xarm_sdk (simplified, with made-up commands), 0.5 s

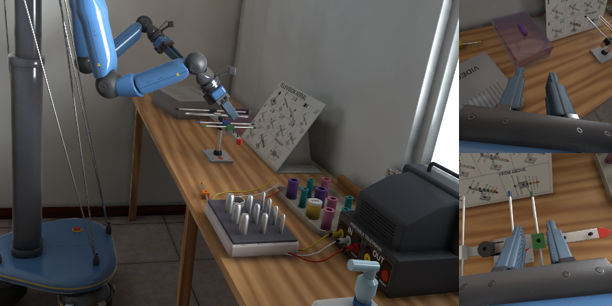R 572 -406 199, 67 0 -74, 0 -100 0, 34. L 503 210 285, 67 -47 -57, -58 -82 0, 34. Base. Camera 1 -1998 610, 32 89 -31, 95 -30 12
right.set_servo_cartesian([571.6, -406.0, 199.1, 179.8, -42.1, 0.1])
right.set_gripper_position(305)
left.set_servo_cartesian([503.4, 210.3, 285.0, 179.8, -55.0, -35.0])
left.set_gripper_position(305)
base.move(0.0, 0.0, 0.0)

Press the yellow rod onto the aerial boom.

right.set_servo_cartesian([571.7, -406.1, 243.1, 179.9, -42.0, 0.1])
right.set_gripper_position(414)
left.set_servo_cartesian([503.4, 210.5, 284.9, 179.8, -55.0, -35.0])
base.move(-0.1, 0.0, 0.0)
